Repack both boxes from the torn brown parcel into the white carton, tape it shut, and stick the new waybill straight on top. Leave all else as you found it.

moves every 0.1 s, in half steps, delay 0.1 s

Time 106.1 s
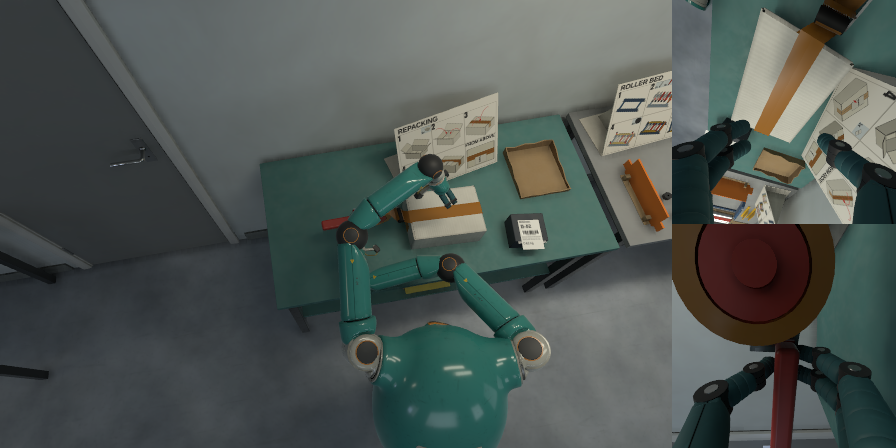C567 R507865412488500599503600501016t500484644i512518648m488516646e585842360 L583836424530595512449505586070t500544646i512456647m488457646e509800372

L524600500
L516600500500500502500
L510590500
L508574500
L504554500
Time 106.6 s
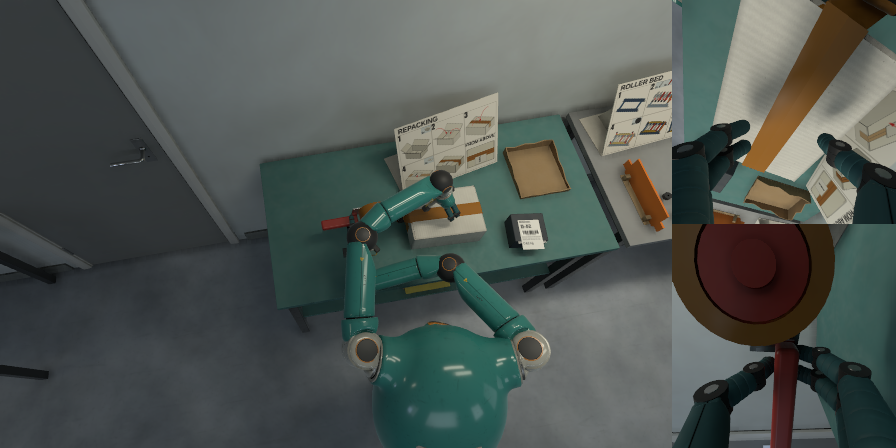C567 R507866412488500599503600500016t500484645i512518647m488516646e585842360 L589862424524597510448504585070t500544646i512456647m488457646e514812375

L502536498
L500516500
hold
hold
Li500501500
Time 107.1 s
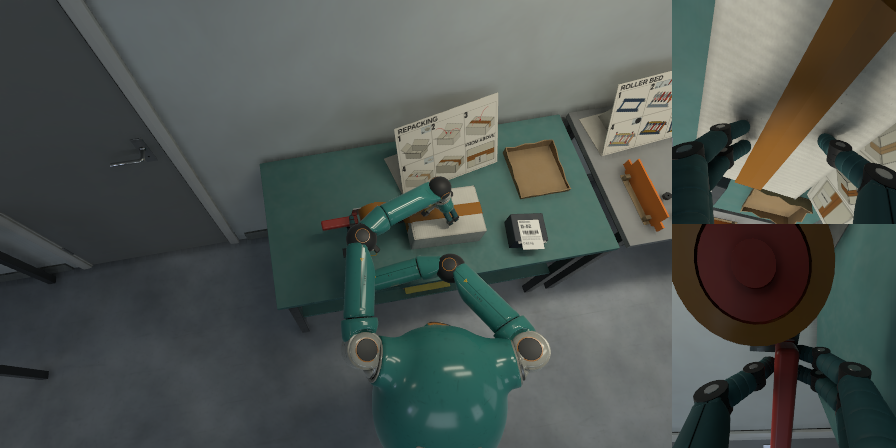C567 R507865411488500599503600501016t500484645i512518647m488516646e585842360 L590869424524596511448503585071t500545645i512456647m488457646e514816376

Lt500499500
hold
R506500502 L500512500498500500500
R518502502500500496500
R524504504
R524504504500502496500
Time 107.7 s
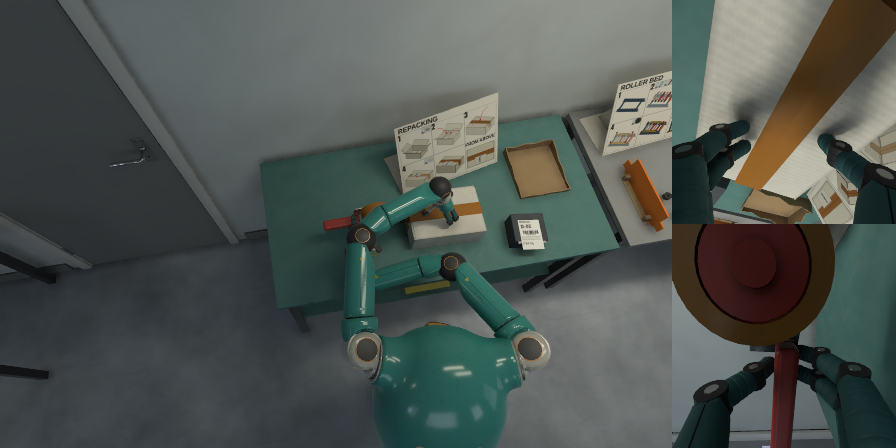C567 R509866412487500599504600500016t500484645i512518647m488516646e587842361 L590869424524596511448503585071t500544645i512456646m488457646e514816376

R520500504502502496500 Li500502501
R514498502502500496500 Lt500499501
R512496504500500496500m500482493
hold
hold
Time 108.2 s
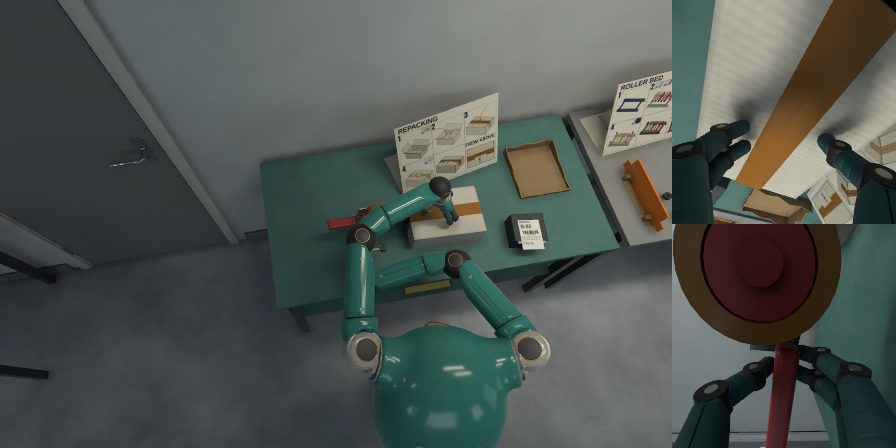C567 R513866412487500599505600501016t500484645i512519648m488515646e590841364 L590869424524596511448503585070t500544646i512456647m488457646e514816376

Li500502500
Lt500498500
R506504504
R506510504
R506514504 Li500503500
R506516504t500522490i500474488m500483493
R506516504
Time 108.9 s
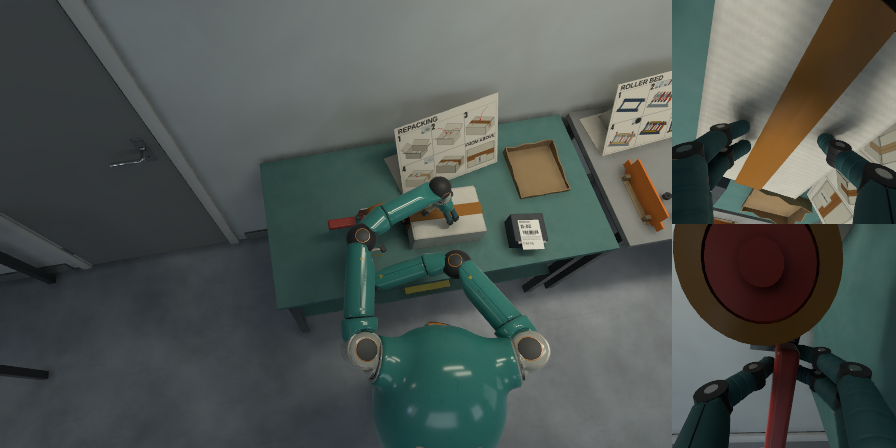C567 R513868412487500599505600500016t500484645i512519648m488515646e590842363 L590869424524596512448503585070t500544645i512456647m488457646e514816376

R506516502
R500510502
R486498502e482494490
R478484500500500502500e478490490 L500498500
R476472498500500512500e482490492 L500472500
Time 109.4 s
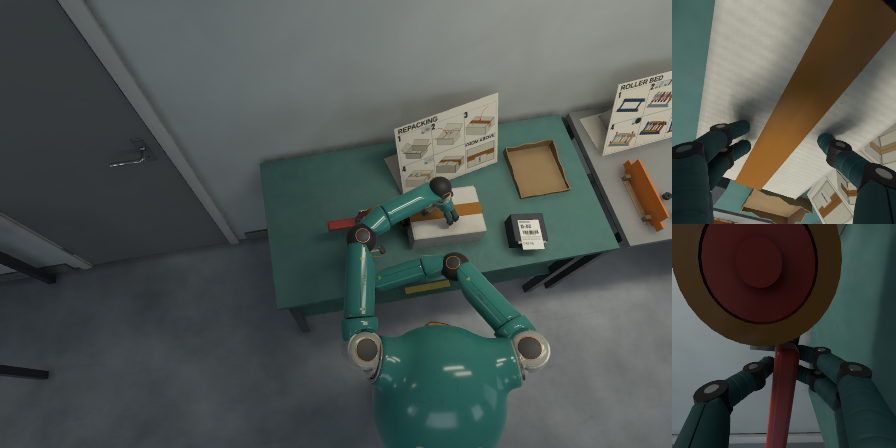C567 R512871412488500599505600500016t500484645i512518647m488515646e588844362 L590869424524596512448503585070t500544645i512456646m488457646e514816376

R482464498498500520500e488490496 L500436500i500501500
R484456496498500526500e494488498 L500408500t500501500i500499500
R486458496498500526500e496490498 L500400498
R488464498498500524500e496492498 L500400500
R492470500498500520500e498492500 L496400500i500499500
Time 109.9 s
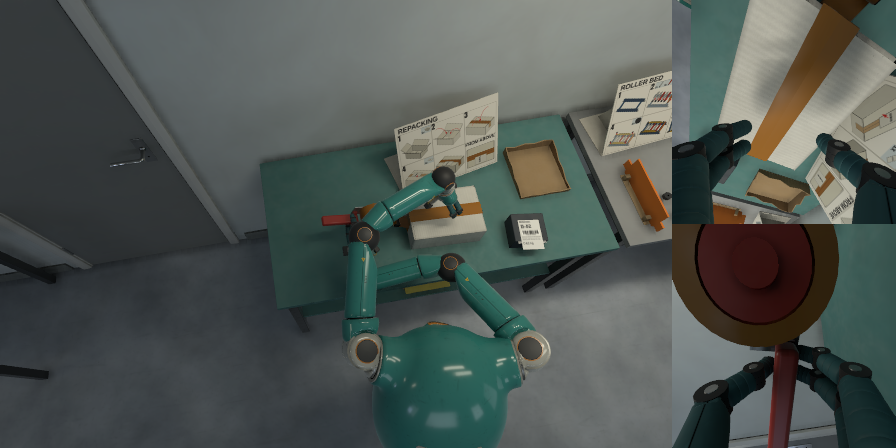C567 R507861411488500599485599498016t500484645i512518647m488515646e585841361 L590852424524597511448504585068t500543646i512458647m488457646e516807374

R494478500498500512500e498494500 L490404498
R496486500500500506500e500496500 L474410496500500502500
Re500498500 L452420493498500504500
L430436493498500506500
L414456491498500506500
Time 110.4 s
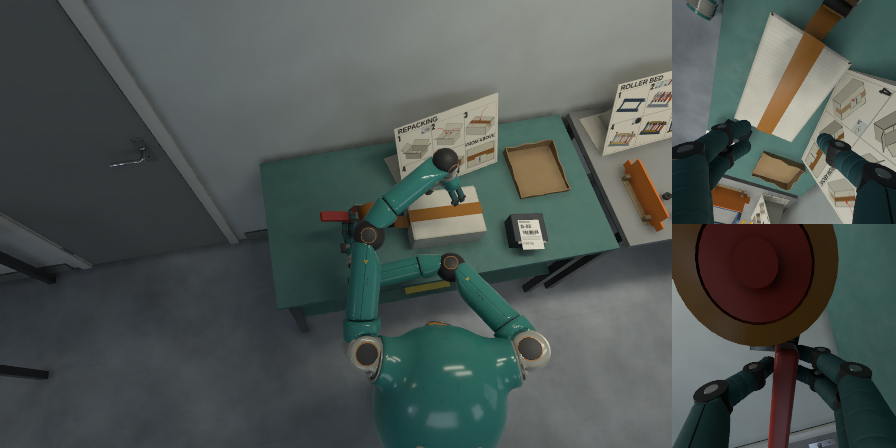C567 R505856411488500599473596497016t500484645i512518647m488515646e585840360 L584826423523597510447504585069t500544646i512458647m488457646e518795370

L408472489498500508500
L406480489496500508500
L420486491496500506500
L440490493498500504500
L464494495
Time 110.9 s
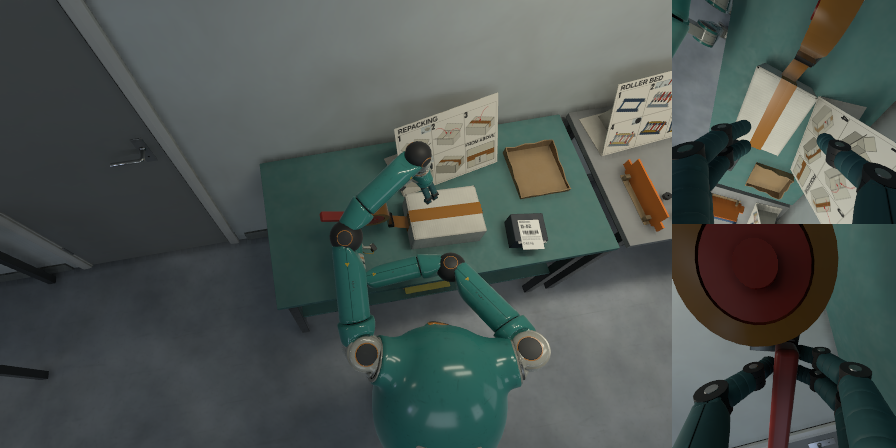C567 R505856411488500599473596497016t500484645i512518647m488515646e585840360 L560818420517598508447503585069t500544646i512458647m488457646e501791368

L486498498
hold
hold
hold
L478500498506506502500
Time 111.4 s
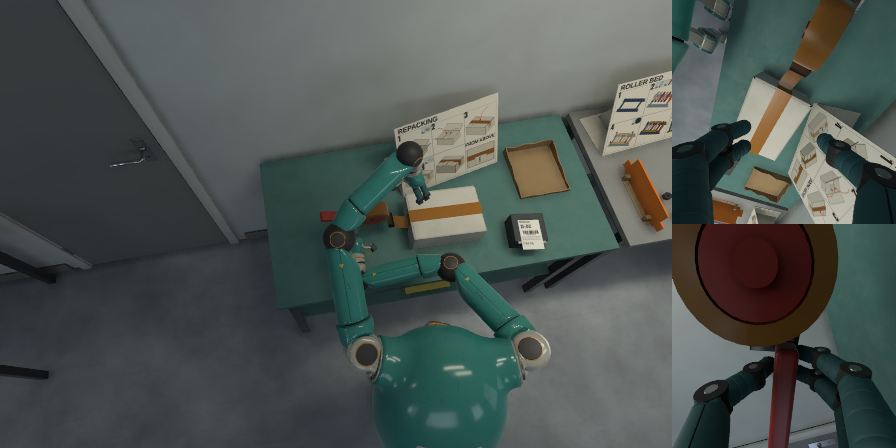C567 R505856412488500599473596497016t500484645i512518647m488515646e585840360 L555817420516598507447502585069t500544646i512458647m488457646e498790367

L452500495512512504500
L430498495518518506500
L418498495522522506500
L412500493524524506500
L412500493524522506500
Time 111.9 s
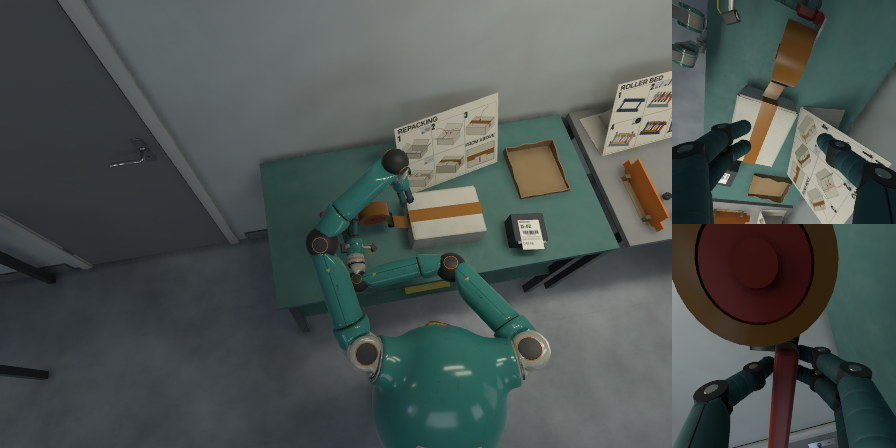C567 R505856412488500599473596497016t500484645i512518647m488515646e585840360 L541817419514597518459489590069t500544646i512458647m488457646e483791363

L412500493524522508500
R500494498500500500500 L414500493524524508500e423508447
R504474500500500508500 L414498495524524506500
R508450500498500518500 L412498495524524506500
R518428502496500532500 L412500493522522508500
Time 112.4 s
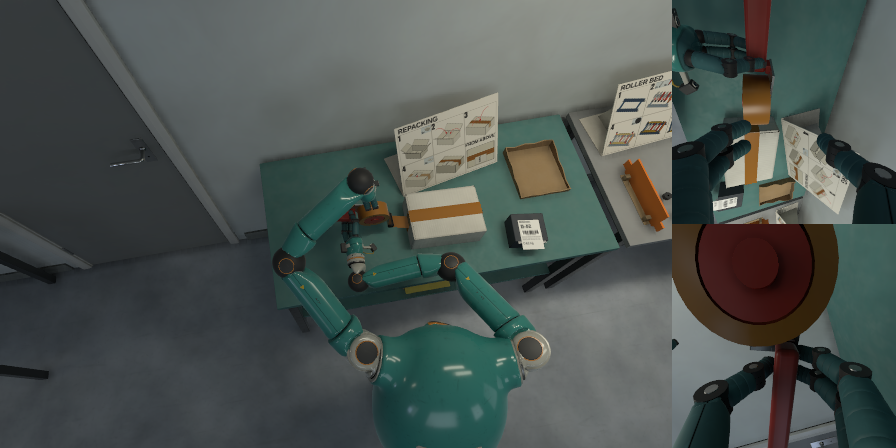C567 R505854411488500599470595496016t500484645i512518647m488515646e586840361 L517817418513592537481466592069t500544646i512458647m488457646e461795349

R530418502495500542500 L414500493522522508500
R554434507495500552500 L414498495524524506500
R576460511495500560500e575516533 L412500495524524506500
R596478515495502564500t500519491m500478491e588532531 L408504495524522508500
R604488516495502566500e596544525 L408506495524522508500i500493501
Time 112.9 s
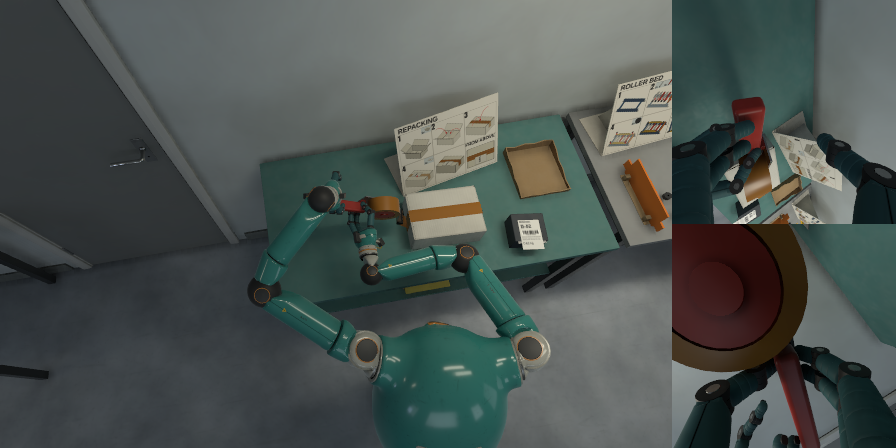C567 R516839413487501599433574490017t500486644i512517647m488525649e598838368 L493816416518583553504445584067t500544646i512463646m488457646e444800330

R602498514493500568500i500477489m500470487e598552516 L414506497522522506500
R602500514493500566500t500521490i500474488m500482492e596556505 L420500495522522506500i500499500
R602500512493500564500e594556497 L436498495518518506500
R602500514493502564500e590558489 L456500497512512504500
R600500514493502564500e588556481 L478500500
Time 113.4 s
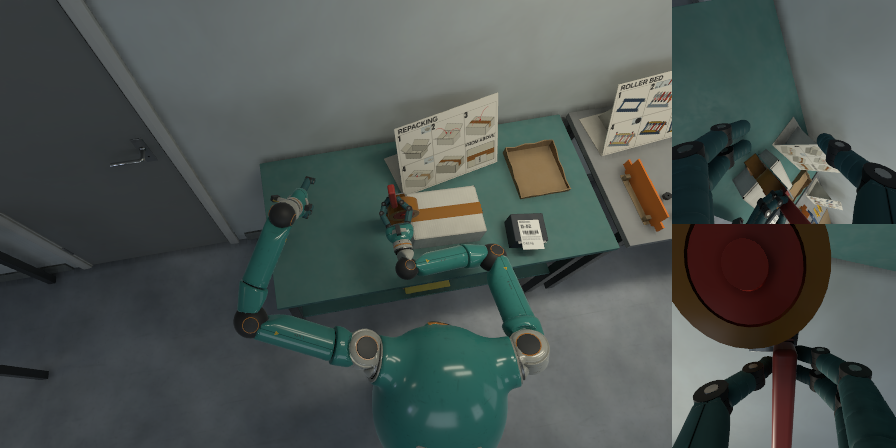C567 R545837416487500599403520487016t500483645i512517646m488515646e624852371 L471817415524572565523431569069t500544646i512457647m488457646e437803311

R600500514493500564500e586554473
R600498514493500564500t500523489i500477490m500484493e587552465 L500500500500500500500
R602498514493502564500e581552459
R600500512493502564500e577550453
R600502512493500564500e575548447
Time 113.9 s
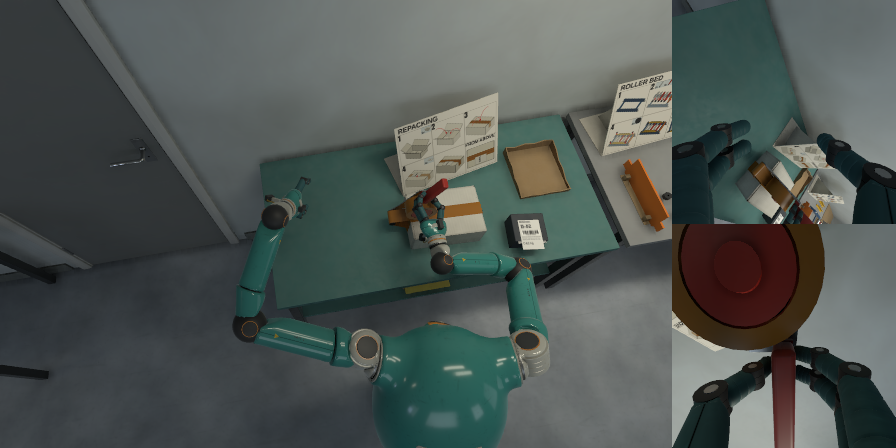C567 R572837420487500599410459489016t500483645i512516646m488515646e648867363 L468817415525571566525429566069t500544646i512457647m488457646e437803309

R600498512493500564500e571542443
R600498514493500564500e563540439
R598496514493500564500e555538439
R592498511493502560500i500480491e545536443
R578498509495502552500e533528451
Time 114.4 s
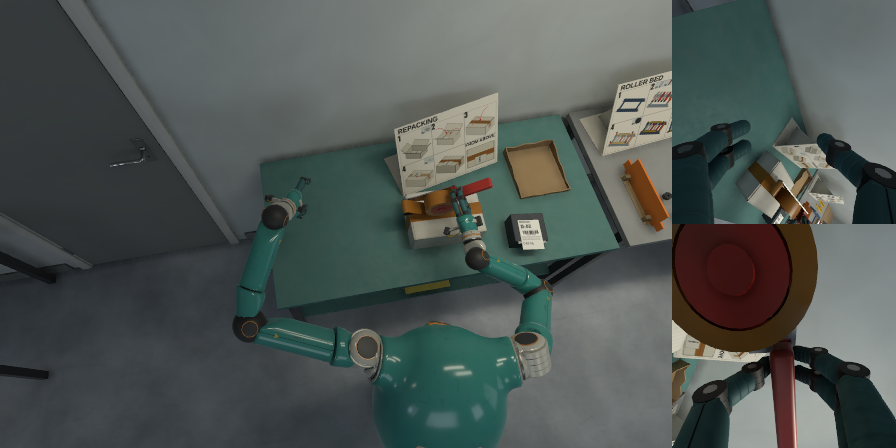C567 R600837424487501599449414494016t500482645i512515646m488515646e667878348 L468817415525571566525429566069t500544646i512457647m488457646e437803309

R562498507497500540500e525520460 L498498498
R542498505498500528500e514516472
R526498502498500518500e504510484
R512498500500502510500e500506494 L500500500
R502500500500502506500e498504498
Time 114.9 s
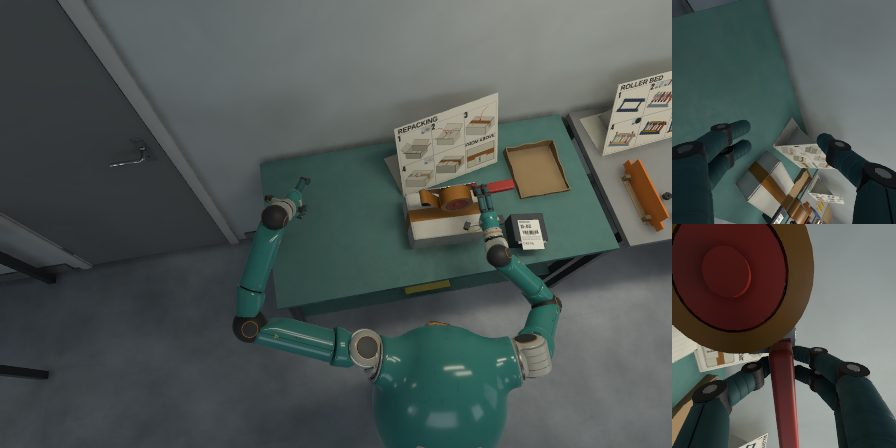C567 R615837426487500599480402497016t500482645i512514646m488515646e673883338 L468817415525571566525429566069t500544646i512457647m488457646e437803309

hold
hold
hold
R500498500500500502500
R500490498e486506498 L500492498502500500500
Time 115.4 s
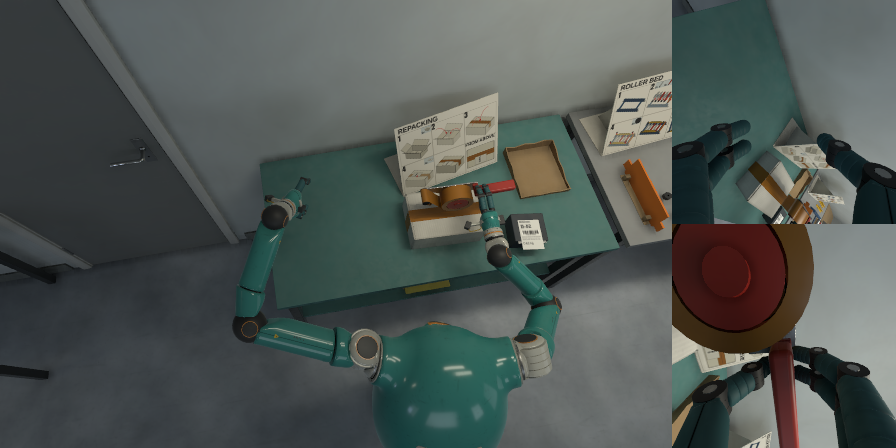C567 R615837426488500599482402498016t500482645i512514646m488515646e673884338 L468817415525571566525429566069t500544646i512457647m488457646e437803309

R500472498e464508493 L500472496e500480496
R500452496502500502500e448498487 L500454496502500500500e500464496
R500448498t500525488i500482492e446488481 L500450496e500458498
R500460500e450482475 L500462500e498464502
R500480502498500502500e456490473 L500482504e498484508
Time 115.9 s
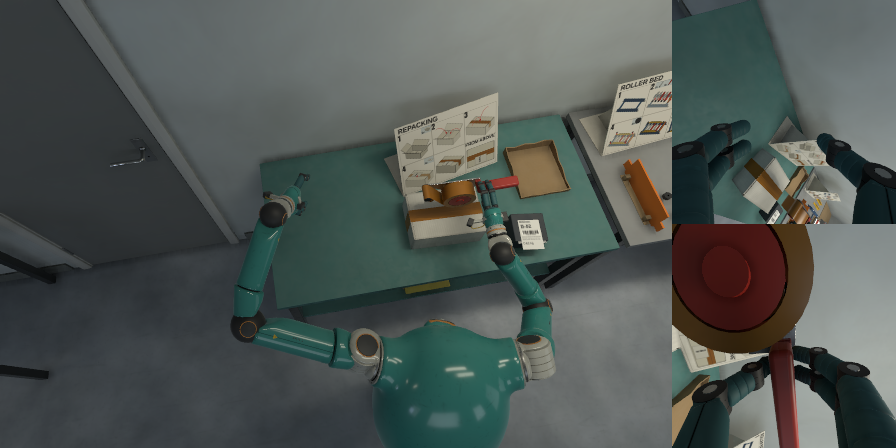C567 R615828426488499599483402496016t500482645i512514646m488515646e663883336 L468808414525570567526428565069t500544646i512457647m488457646e437796308

R500502502e462508479 L500504506498500500500e498504512
R500512502498500502500e478514490
Re492506502
L500494498
hold
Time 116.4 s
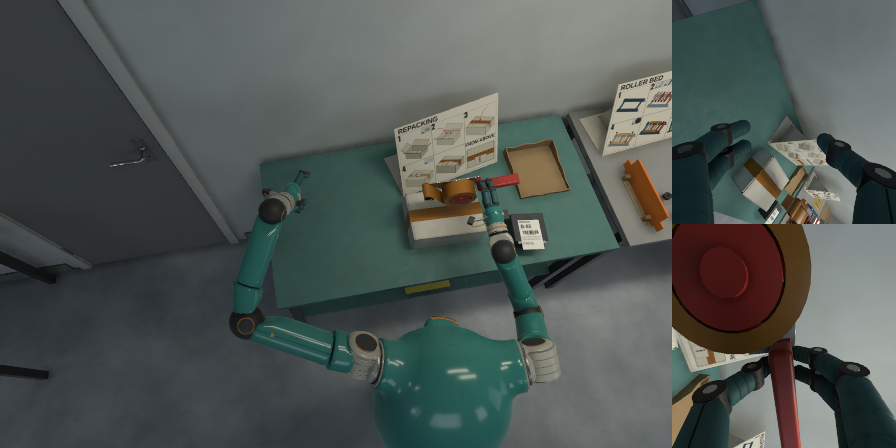C567 R615827426487500599483402498016t500482645i512514646m488515646e656883331 L468806415525570566526429566069t500544646i512457647m488457646e436795310

hold
B500502501
B501505503
B502508506
B503511508
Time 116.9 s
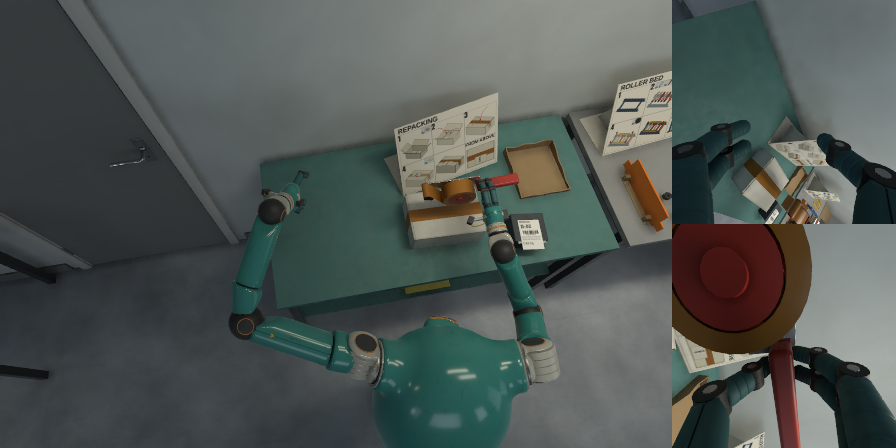C567 R614827426487500599483402498016t500482645i512514646m488515646e655883332 L467806415525570566525429566069t500544646i512457647m488457646e435795309

B503514510
B504517513
B505520515
B505522516
Ri500483493m500483493 B506525518
